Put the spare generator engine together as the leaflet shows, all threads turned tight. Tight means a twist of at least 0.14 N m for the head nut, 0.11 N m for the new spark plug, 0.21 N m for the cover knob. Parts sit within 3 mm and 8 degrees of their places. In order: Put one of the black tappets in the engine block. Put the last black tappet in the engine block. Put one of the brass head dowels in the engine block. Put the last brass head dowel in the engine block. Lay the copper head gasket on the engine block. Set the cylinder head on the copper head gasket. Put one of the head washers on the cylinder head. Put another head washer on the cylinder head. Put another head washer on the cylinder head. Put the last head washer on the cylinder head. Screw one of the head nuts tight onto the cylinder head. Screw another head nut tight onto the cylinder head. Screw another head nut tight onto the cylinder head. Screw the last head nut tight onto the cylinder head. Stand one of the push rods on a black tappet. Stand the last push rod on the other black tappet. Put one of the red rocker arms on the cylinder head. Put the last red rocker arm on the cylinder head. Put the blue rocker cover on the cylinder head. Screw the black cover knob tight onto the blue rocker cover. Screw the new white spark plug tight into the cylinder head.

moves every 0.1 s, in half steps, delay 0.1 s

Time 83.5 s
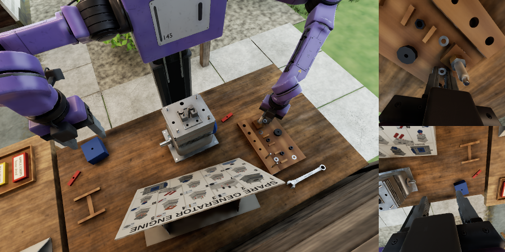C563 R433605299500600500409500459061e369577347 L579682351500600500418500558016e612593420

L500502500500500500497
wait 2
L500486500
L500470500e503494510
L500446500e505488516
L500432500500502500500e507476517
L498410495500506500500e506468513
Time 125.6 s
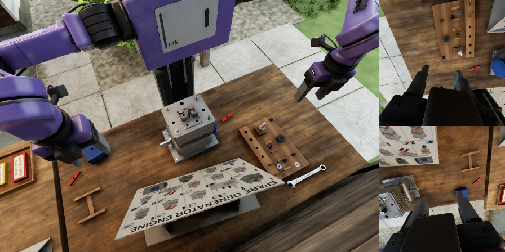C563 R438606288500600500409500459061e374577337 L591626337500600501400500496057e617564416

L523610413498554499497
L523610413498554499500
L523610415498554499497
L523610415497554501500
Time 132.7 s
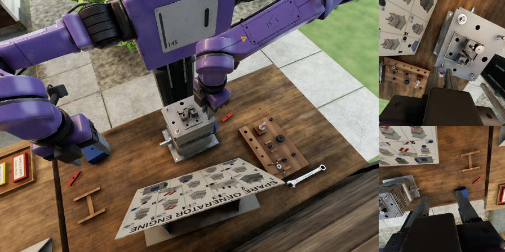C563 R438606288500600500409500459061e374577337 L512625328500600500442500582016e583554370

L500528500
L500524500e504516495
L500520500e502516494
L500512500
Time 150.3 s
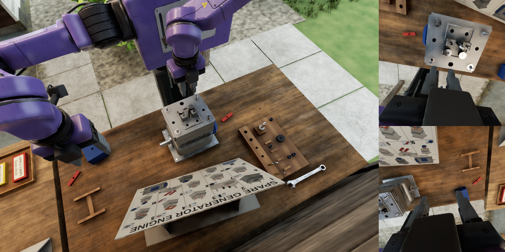C563 R438606288500600500409500459061e374577337 L498621347499600499409499458025e569532378

L638526537501498498500e613518572
L637536532e606530572
L635546525e601540570
L633556520e592550570
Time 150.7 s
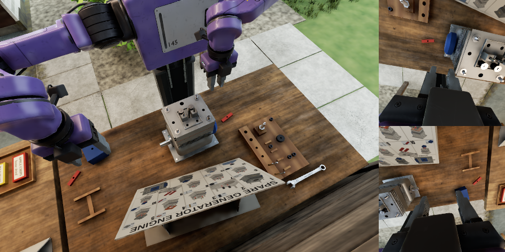C563 R438606288500600500409500459061e374577337 L521624354499600499410499457025e589534390

L628564514e585558567
L625572511e577564566
L623578504e568568561
L620584501e557570555
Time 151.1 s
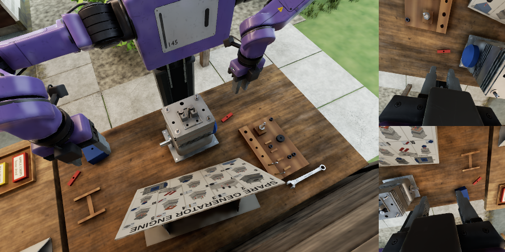C563 R438606288500600500409500459061e374577337 L543634356499600499410499457025e604544402

L616590495501498498500e548572546
L610594493e540570539
L608600488e531566527
L602602486e524564517
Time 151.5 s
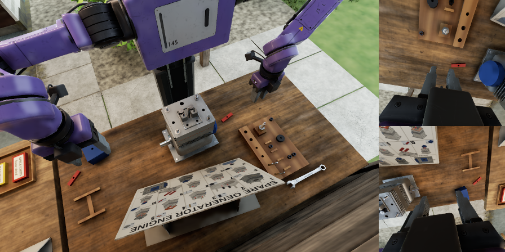C563 R438606288500600500409500459061e374577337 L562648355499600499410499456025e613556411

L596604484
L586602483
L567588485
L546568488
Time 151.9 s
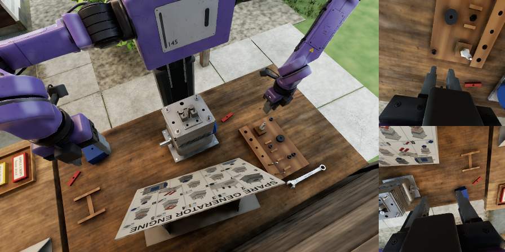C563 R438606288500600500409500459061e374576337 L578665352500600500410499456025e617566413

L523540493
hold
L502504501
hold
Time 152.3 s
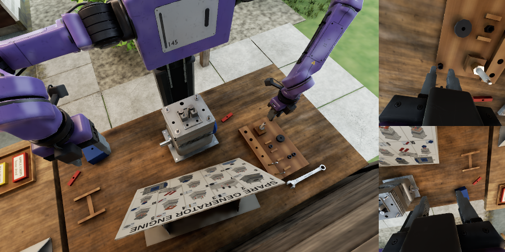C563 R438606288500600500409500459061e374576337 L584674351500600500410500456025e617569410

hold
hold
L503516499
L506530500e501518492
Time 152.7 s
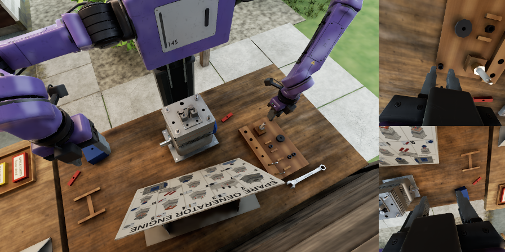C563 R438606288500600500409500459061e374576337 L584674351500600499410500456025e617569410

L506542502e500524487
L504540501
L502528501
hold
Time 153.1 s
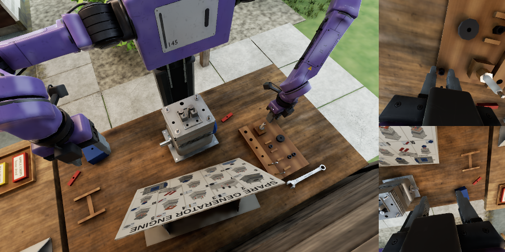C563 R438606288500600500409500459061e374577337 L585680351500600500410500456025e617572408

L500504500
hold
L499500502500498500494
hold
L500500500500500500494
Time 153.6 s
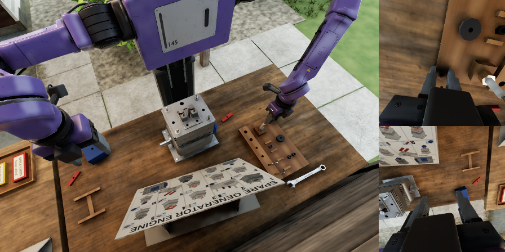C563 R438606288500600500409500459061e374576337 L585681351500600500410500456023e617573407

L500500500500500500494
L500500500500500500494
L500500500500500500495
hold
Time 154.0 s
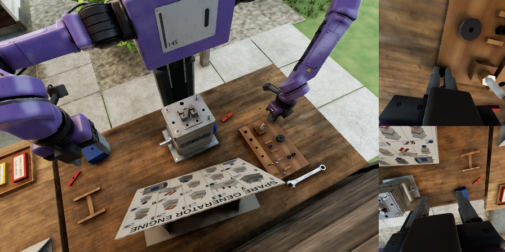C563 R438606288500600500409500459061e374576337 L585681351500600500410500456013e617573407

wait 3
L500494500
L498486499
L496460494500494500500
L487434487500486500500
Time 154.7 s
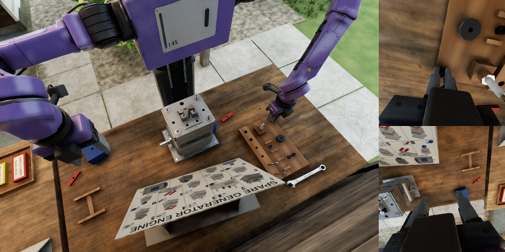C563 R438606288500600500409500459061e374577337 L585681351500600500410500456012e617572408

L473408474500478500500e492460499
L455396459502472501500e485450482
L438396447502470501500e474444459
L426400439502470501500e464440443
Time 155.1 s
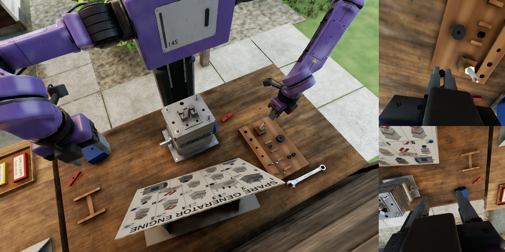C563 R438606288500600500409500459061e374576337 L581667347500600499416500446012e616566408

L416408435500470500500e455440434
L409414437500470500500e447442431
L402422439500470500500e440444429
L397428442499470502500e435448431
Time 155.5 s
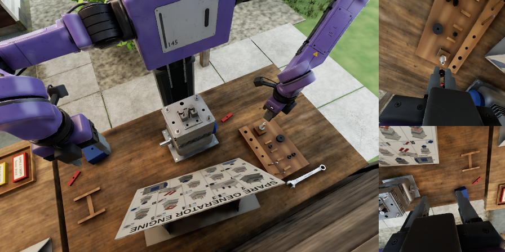C563 R438606288500600500409500459061e374576337 L568651337501600500426500432012e609556398

L393432442499470502500e428452433
L390436445499470502500e423456435
L384440450500470500500e418460438
L380444455500470500500e412464442
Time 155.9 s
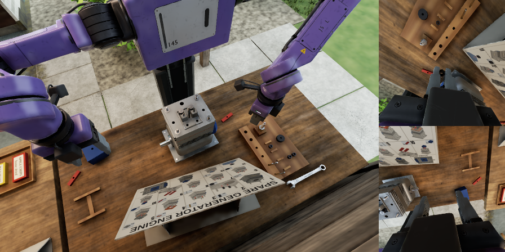C563 R438606288500600500409500459061e374577337 L550639327500600500440500420012e597547386

L377448458497470501500e408466447
L374452461497470501500e404470452
L372456467499470502500e401476456
L370462472499470502500e397482461
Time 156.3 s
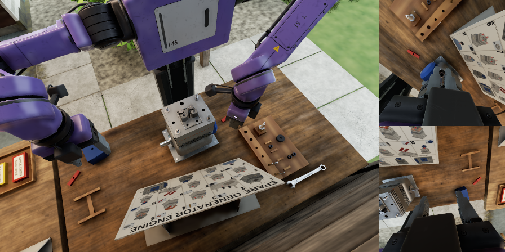C563 R438606288500600500409500459061e374576337 L529630320501600500455500411012e581541377

L367466480500470500500e395486466
L365472486500470500500e391492471
L367478493500470500500e394496476
L377488496497472501500e400502483
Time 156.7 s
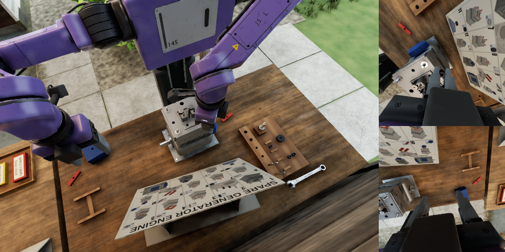C563 R438606288500600500409500459061e374576337 L507624316501600500472501404012e563538370

L400500502497478501500
L431508504499484502500
L463508504499490502500
hold
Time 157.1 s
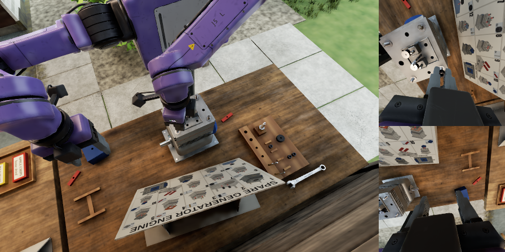C563 R438606288500600500409500459061e374577337 L488623316501600500485500401012e547539368

hold
hold
hold
L500500500
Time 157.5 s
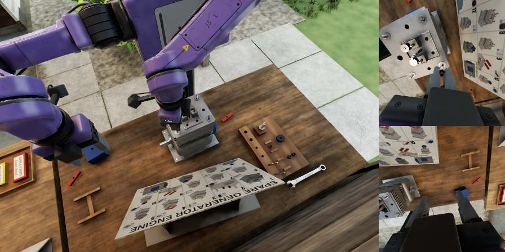C563 R438606288500600500409500459061e374577337 L486624316500600500488500401012e546539368

L500506500
L500514500
L500520500
L500524500
L500524500
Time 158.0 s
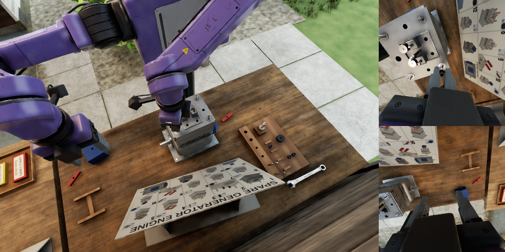C563 R438606288500600500409500459061e374577337 L486626316500600500488500401012e546540367

L500522500
L500520500
L502520501
L500520500
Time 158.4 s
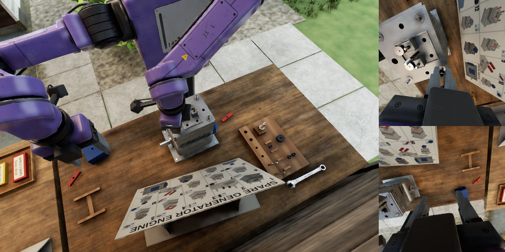C563 R438606288500600500409500459061e374577337 L486630316500600500488500401012e545541367

hold
hold
hold
hold
L500502500500546500500e519518488
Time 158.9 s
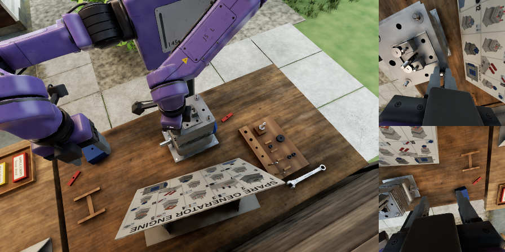C563 R438606288500600500409500459061e374577337 L486631316500600500488500401012e544542366

L500502500500592500500
L500504500500630500500e543548473
L500504500500640500500
L500502500500642500500e541556474
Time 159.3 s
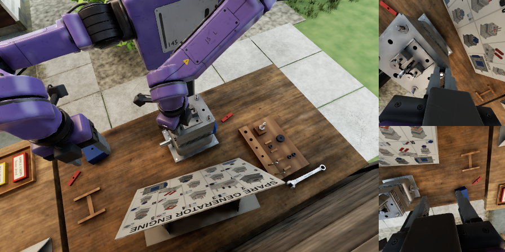C563 R438606288500600500409500459061e374577337 L486631316500600500450500414012e548546364

L500502500500642500500
L500502500500644500500e533560478
L500502500500644500500
L500502500500644500500e525564481
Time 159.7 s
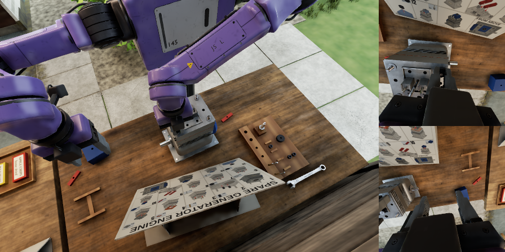C563 R438606288500600500409500459061e374576337 L486632316500600499402500478012e555554360

L500502500500642500500
L500502500500642500500e519558488
L500502500500642500500e515560488
L500502500501644498500
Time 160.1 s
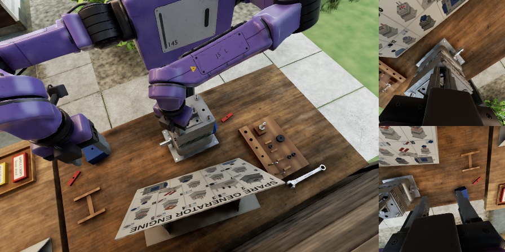C563 R438606288500600500409500459061e374577337 L486632316500600500418500557012e558564357

L500502500500644500500e511558493
L502502501500644500500e506556494
L502502501500644500500e508558496
L502502501500642500500e502560494
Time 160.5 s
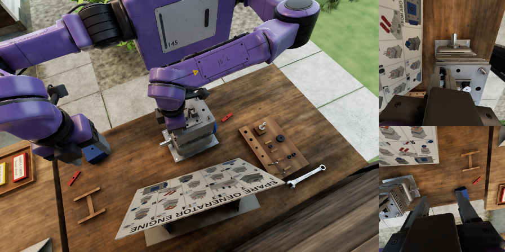C563 R438606288500600500409500459061e374577337 L486632316500600500487500599012e560573356

L502502501500642500500
L502502501500642500500e498558499
L502502501500642500500
L503502499500644500500e491558501
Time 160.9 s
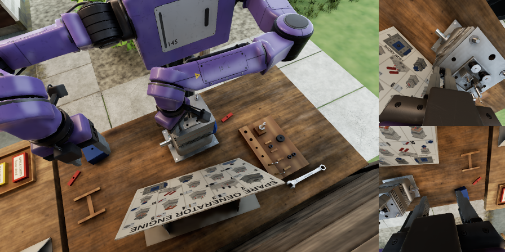C563 R438606288500600500409500459061e374576337 L486632316500600500564500577012e560582355

L501502498500644500500
L501502498500644500500e488554504
L501502498500642500500e485554506
L501502498500642500500
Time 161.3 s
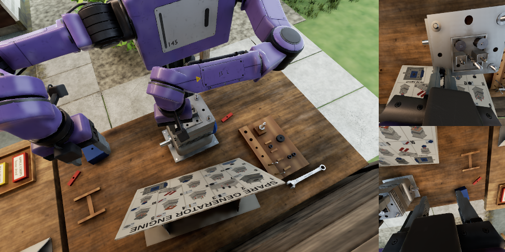C563 R438606288500600500409500459061e374577337 L486632316500600500600500504012e559591356

L501502498500642500500
L501502498500642500500e494520504
L501502498500642500500
L501502498500642500500
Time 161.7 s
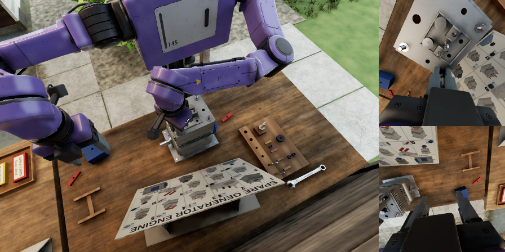C563 R438606288500600500409500459061e374577337 L486632316500600500571500429012e557598357

L501502498500642500500
L501502498500642500500e480544510
L501502498500634500500e468558514
L501502498500596500500
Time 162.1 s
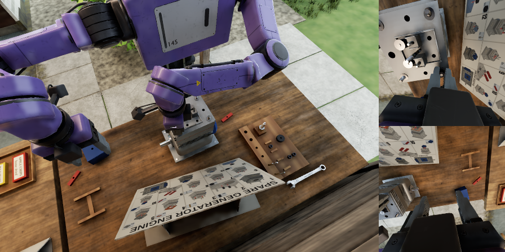C563 R438606288500600500409500459061e374576337 L486632316500600500495500400012e555602358

L501502498500552500500
hold
hold
hold
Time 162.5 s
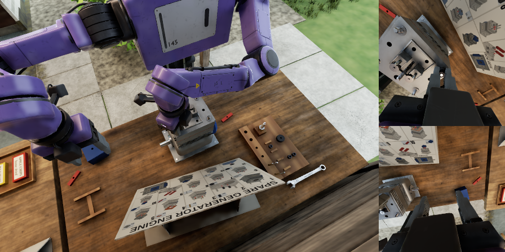C563 R438606289500600500409500459061e374577337 L486632316501600500454500411012e552607359

L500502500500500500510
hold
hold
L500500500
